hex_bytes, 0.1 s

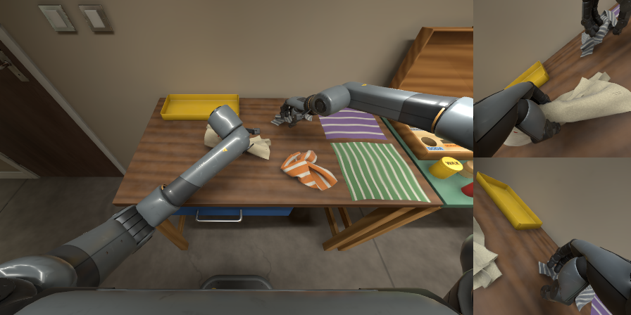R 208 484 573, -5 98 17, -34 -18 92, 36, tips 17 20 124, 26 73 125, 6 73 124, -15 73 121. L -15 516 477, 1 100 0, 1 0 -100, 5, tips 16 -32 123, 24 -56 125, 6 -51 124, -13 -52 120. Base. Head 0 52. Camera 1416, 0 79 62, 100 0 0

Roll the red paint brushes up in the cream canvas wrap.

8008008008008008009F38008008008008008008008008008008008007FF7F57D280E8427E3FFF800800800800800800800800800800800800800800800800800
